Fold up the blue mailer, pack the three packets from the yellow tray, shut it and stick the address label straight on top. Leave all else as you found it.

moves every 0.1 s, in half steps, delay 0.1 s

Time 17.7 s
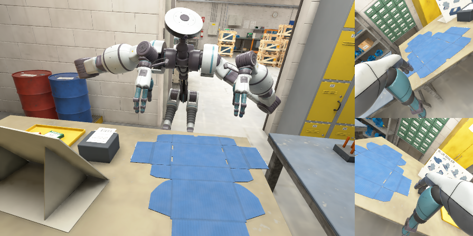C526 R465587460500600500484500401119t521486652i530630654m506630655e369565533 L581591475501600501514499599119t522514652i530370654m506370654e660609546

hold
R500496500 L500496500e504492502
R500486500e509516496 L500486500e512472507
R500472500e515520494 L500474500e518454510
R500462500e518512496 L499462502e517440511
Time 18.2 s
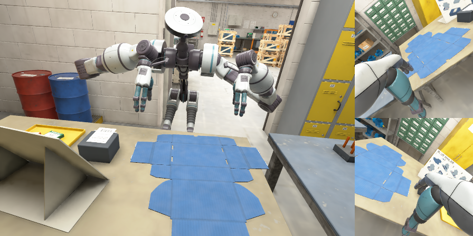C526 R465584461500600500485500401119t521486652i530630654m506630655e370567533 L582588474501600501514499599119t522514652i530370654m506370654e662604547

R500452500e517496498 L499452502e515434510
R499444502499500502500e518488496 L502442501e514428508
R502444501e518482496 L500442500e513430505
R500446500e515478497 L501446498497500501500e511436506
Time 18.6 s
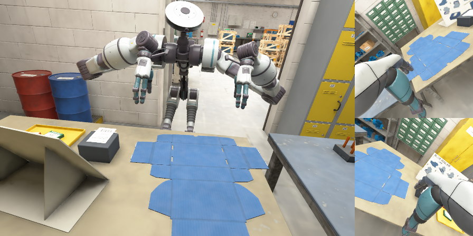C526 R465573461500600500485500401119t521486652i530630654m506630655e374564532 L581577475501600501514499599119t522514652i530370654m506370654e665589548

R501456498e512476500 L500456500e508446507
R500462500500500500500e509478500 L500462500e505454507
R500460500e511478501 L500458500e505452503
R500458500e511476501 L500458500e505450503
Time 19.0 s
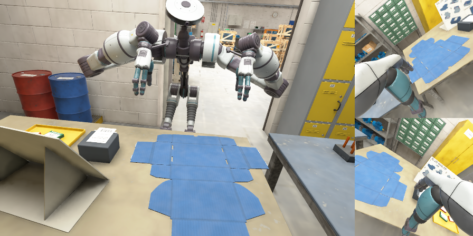C526 R465564461500600500485500401119t521486652i530630654m506630655e376560532 L582568475501600500514500599119t522514652i530370654m506370654e666578549

R500460500e511474501 L500460500e504452505
R500458500e511474501 L500460500e503452504
R500456500e511474501 L500456500e503450504
R500458500e511472501 L500456500e504448505
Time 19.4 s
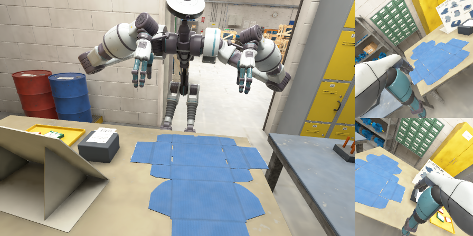C526 R465555461500600500485500401119t521486652i530630654m506630655e378554532 L581559475501600500514500599119t522514652i530370654m506370654e667568550

R500460500e510472503 L500460500e503450506
R500458500e512472502 L500458500e503448506
R500456500e514474503 L500456500e503446506
R500458500e516476504 L500456500e505444507
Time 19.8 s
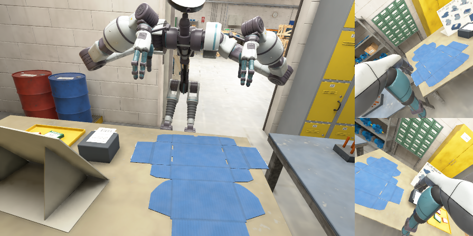C526 R465546461500600500485500401119t521486652i530630654m506630655e381548533 L582550475501600500514500599119t522514652i530370654m506370654e668557551

R500468500e515482506 L500466500e505448512
R501478498e515486510 L500476500502500501500e506452517
Re514502508 Le506468515
R500500500 L498500499
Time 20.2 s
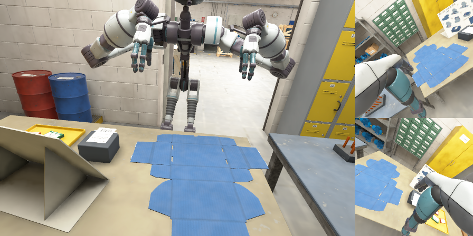C526 R465540460500600500485500401119t521486652i530630654m506630655e384546535 L582545475500600500514500599119t522514652i530370654m506370654e669548554

R500506500
R501496498500500500500 L501496498
hold
hold
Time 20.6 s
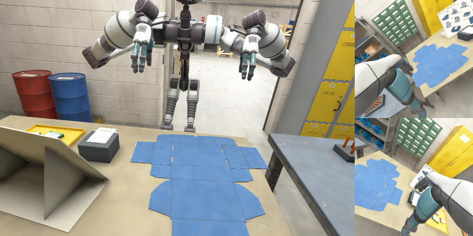C526 R465541460500600500485500401119t521486652i530630654m506630655e384547534 L581546474500600501514499599119t522514652i530370654m506370654e669548554

R499498502 B500501500
B501504499
B503509497
B505514495
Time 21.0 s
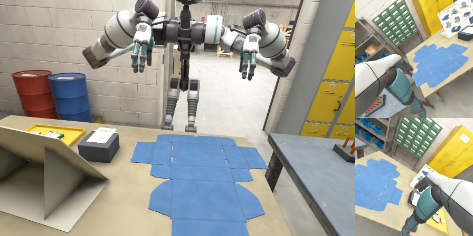C526 R465541460500600500484500401119t521486652i530630654m506630655e385547534 L582545474501600500515500599119t522514652i530370654m506370654e670548553

B507519494
B509524493
B510528492
B511531491
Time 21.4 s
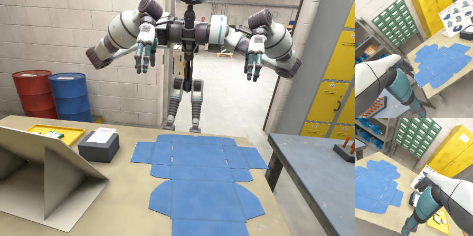C526 R471541456500600500482500402119t521486652i530630654m506630655e392547532 L588545468501600500517500599119t522514652i530370654m506370654e678548545

B512533490
B513536489
B514538488
R501500498 B514539488
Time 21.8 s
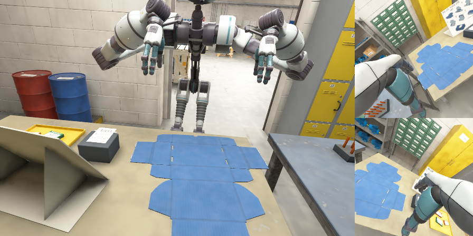C526 R480541451500600500479500402119t521486652i530630654m506630655e403547529 L597545458501600500520500598119t522514652i530370654m506370654e689548533

B514539488
B514539489
B514538489
B513537489
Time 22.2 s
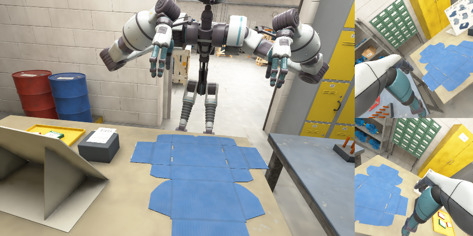C526 R489541443500600500476500403119t521486652i530630654m506630655e414547524 L606546447500600500523499597119t522514652i530370654m506370654e700548519

B512535489
B511532490
B510528491
B509525493
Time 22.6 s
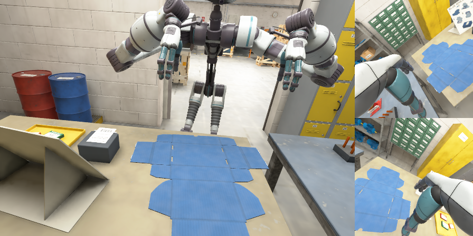C526 R496541437500600500473500404119t521486652i530630654m506630655e424547520 L614546438500600501526499597119t522514652i530370654m506370654e710548507

B508521494
B506516495
B504511496
B502506498
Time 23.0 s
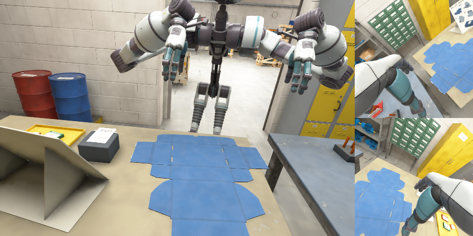C526 R500541434500600500472500404119t521486652i530630654m506630655e429547518 L618546433500600501527499596119t522514652i530370654m506370654e715548501

hold
hold
hold
hold
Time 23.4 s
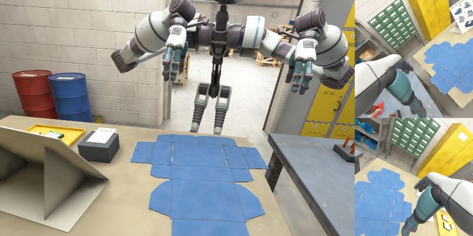C526 R500541434500600500472500404119t521486652i530630654m506630655e429547518 L617545433500600500527500596119t522514652i530370654m506370654e715548500

hold
hold
Li499500500m500506500
Li496500500m500535495
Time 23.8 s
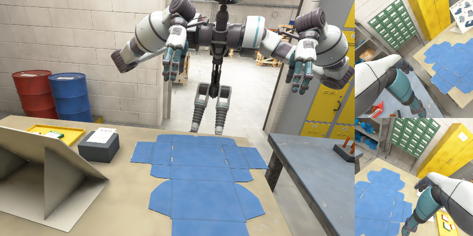C526 R500541434500600500472500404119t521486652i530630654m506630655e430547518 L618546433500600500527499596119t522514652i530370654m506371654e715548500

Li494500499m501564471
Li493500499m502562449
Lm503537448
Lm502512468
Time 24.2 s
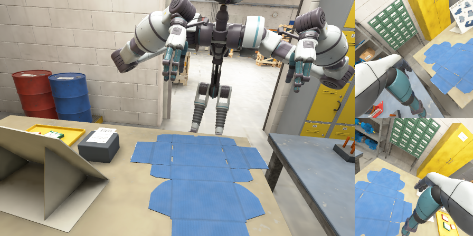C526 R500541434500600500472500404119t521486652i530630654m506630655e430547518 L617546433500600500527500596087t522514652i522370653m508443606e715548500

hold
Lm500501496
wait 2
Ri498500500m500490500
Ri496500500m500463493
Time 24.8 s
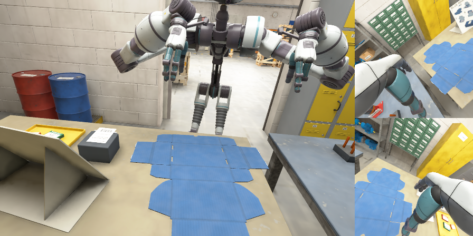C526 R500541434500600500472500404119t521486652i530630654m506630655e430547518 L617546433500600500527500596086t522514652i522370652m508446593e715548500

Ri493500499m501436468
Ri494500499m502440450
Rm503465449
hold
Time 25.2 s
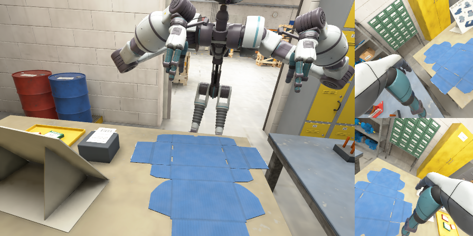C526 R500541434500600500472500404088t521486652i523629653m507560614e430547518 L617546433500600500527500596086t522514652i522370652m508446593e715548500

hold
Rm500500497
Rm500500499
hold
hold
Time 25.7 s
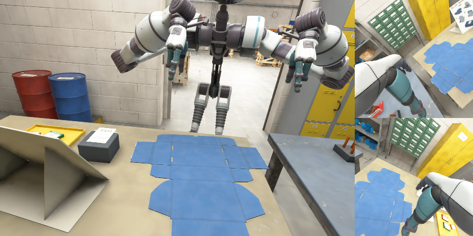C526 R500541434500600500472500404086t521486652i522629653m508554593e430547518 L617546433500600500527500596086t522514652i522370652m508446593e715548500

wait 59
R507526492500484500500t500502501i499498501e480488519 L488516489499510502500t500498501i500502501
R515550485500468500500t500504501i499497501e474492531 L479534477499520502500i500505502
R517566482500462500500e480512532 L471544470499524502500t500496501
R518564480499460497500i500496501e492528527 L472542468497524501500t500495501i500510502m500500499
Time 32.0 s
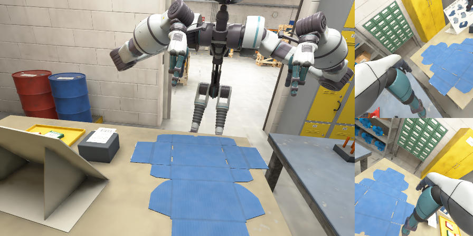C526 R503549432499600500489500401081t522489653i521626654m508554593e426546522 L614551429500600500538500593082t522512652i522374654m508446593e713552500

R518566480499460497500t500502501i500497501e494534527 L474542469498524504500t500497501i500501500m500499500
R518562480498460499500i500497501e498530524 L474540472498524504500t500495501i500501500m500499500
R520564481498460499500i500497501e500530521 L473540471498524504500i500501499m500500501
R520564481499460497500t500505501i501493501m500500498 L473540471496522503500i500505500
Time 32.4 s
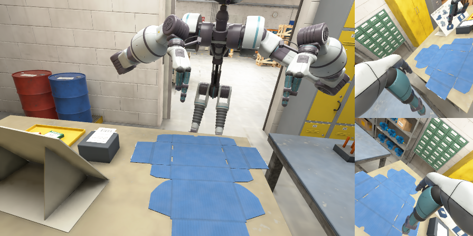C526 R507562428499600500517500402077t522491653i521623655m508554593e426552526 L608559423498600499553501585073t522505654i522379655m508445593e710557499

R518568480499460497500t499500500i500499500m500500499 L473542471496522503500t500498499
R518564480498460499500t500502499i500498499 L473542471498524504500t500497499i500503500
R520564481498460499500t500502499m500500501 L473542471498524504500i500503500
R520564481499460497500i500497500 L473540471498524504500t500495500i500504500
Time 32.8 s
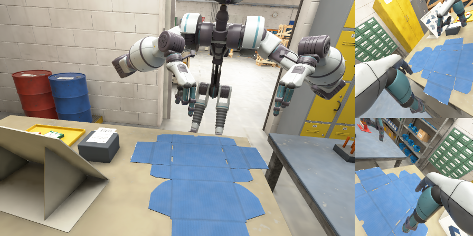C526 R510575424499600500544501410071t522495653i521618655m508554592e427558527 L603568417496600499567503574067t522502653i522384655m508445594e705563497

R518566480499460497500t500504500i500498500 L473540471498524504500t500494500i500504500
R518564480498460499500t500505501i500494501m500500499 L474542469496524503500t500492501i500506501m500500498
R520564481500462500500t500502500i500499500m501500500 L473542471496524503500t500499500i500501500m500500499
R520564481500462500500t500504500i500497500 L473542471498524504500t500498500i500503500
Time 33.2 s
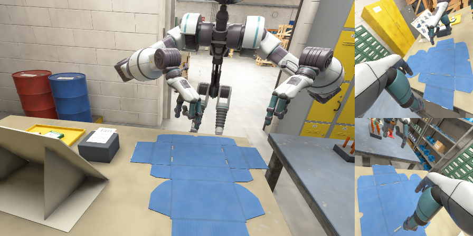C526 R514589420499600500568500427065t522499654i521614655m508554592e431562526 L597577410495600498579506561058t522495654i522390655m508445592e699568494

R518562480500462500500m500500501 L473540471498524504500t500497500
R518562480500460500500t500504500i500497500 L474542469499522502500i500504500
R518562480500462500500 L474540469497522501500t500496500i500504500
R519558483498464499500t500510501i500490501m500500497 L473542471496524503500t500496500i500504500
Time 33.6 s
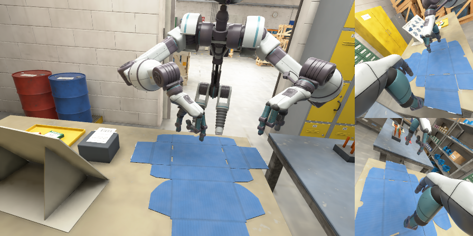C526 R518602416499600500586501449060t522503653i522612655m508554593e438566521 L592585404493600499588507547053t522493654i522393655m508445592e692572490

R510536490498478499500t499500500i500500499m500500499e518504485 L473540471498524504500i500504498
R504512497500492500500t500501500i500499500 L473540471499524502500t500496499i500504495
Rt500508500i500493500m500500498 L473540471497524501500t500496498i500505492
Rt500499500i500501500m500500501 L472542473496524503500t500496495i501504492
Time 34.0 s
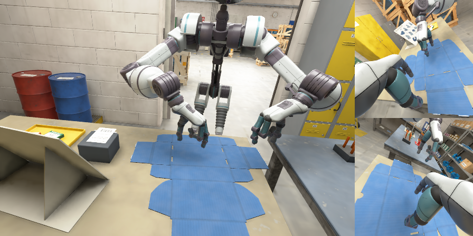C526 R520606415500600500591500457053t522508654i521607655m508554592e440567519 L586594398491600499595509531045t522488653i522400650m508445592e684576485

L473540471498522504500t500496492i501504492
L471540470499522502500t500495490i501504492
Rt500498499 L473540471497524501500t501495490i501503493
Ri500501500 L473540471497524501500t501495490i501503493
